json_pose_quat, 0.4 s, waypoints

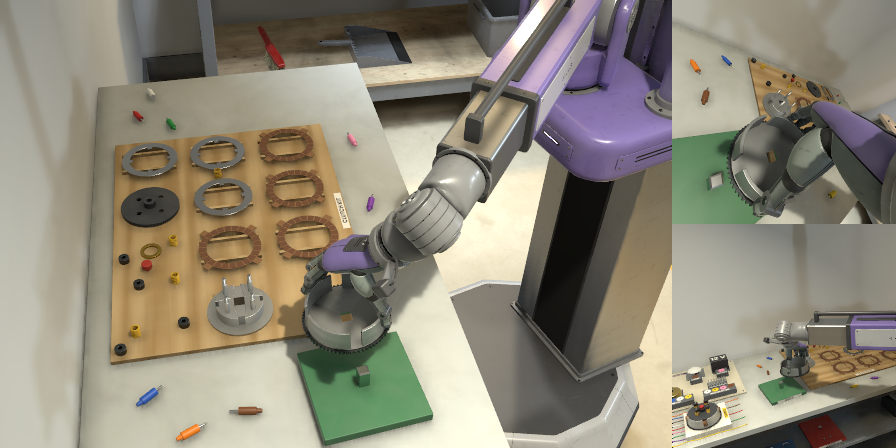R 616 256 972, 0 -1 -100, 55 -84 1, 93, tips 14 -20 118, 22 109 116, 4 108 122, -13 104 120, -29 100 99. Base. Camera 977 974 1847, -32 -67 -67, -90 43 0
{"arm": {"position": [0.616, 0.256, 0.972], "rotation": [0.003, 0.958, 0.287, 0.000], "gripper": 0.093, "thumb": [0.014, -0.020, 0.118], "index": [0.022, 0.109, 0.116], "middle": [0.004, 0.108, 0.122], "ring": [-0.013, 0.104, 0.120], "little": [-0.029, 0.100, 0.099]}, "base": [0.000, 0.000, 0.000]}

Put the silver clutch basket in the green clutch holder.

{"arm": {"position": [0.623, 0.325, 0.956], "rotation": [-0.001, 0.954, 0.299, 0.001], "thumb": [0.011, 0.015, 0.123], "index": [0.021, 0.082, 0.121], "middle": [0.005, 0.086, 0.124], "ring": [-0.011, 0.094, 0.122]}, "base": [-0.001, 0.001, 0.000]}
